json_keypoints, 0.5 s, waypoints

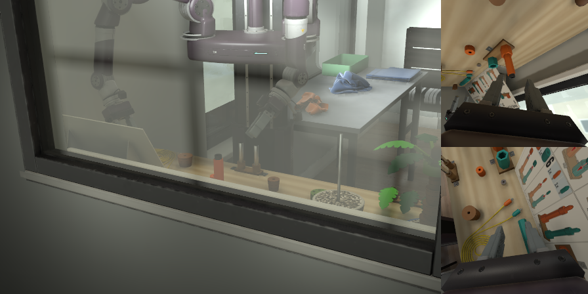R 360 -344 132, 21 50 -84, 92 -40 -1, 44. L 419 108 202, 55 -48 -68, 83 44 35, 46. Base. Camera 2035 540 766, -89 -30 -34, -30 95 -3
{"right": {"points": [335.5, -404.2, 232.8, 331.0, -331.3, 132.3, 389.9, -357.1, 131.5]}, "left": {"points": [353.3, 165.8, 284.2, 446.4, 122.6, 213.7, 391.7, 93.7, 190.3]}, "base": [0.0, 0.0, 0.000]}

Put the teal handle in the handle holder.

{"right": {"points": [355.8, -433.2, 173.5, 339.8, -368.2, 68.9, 401.7, -385.5, 68.4]}, "left": {"points": [291.5, 238.0, 336.2, 389.8, 189.1, 277.5, 342.5, 194.0, 231.5]}}
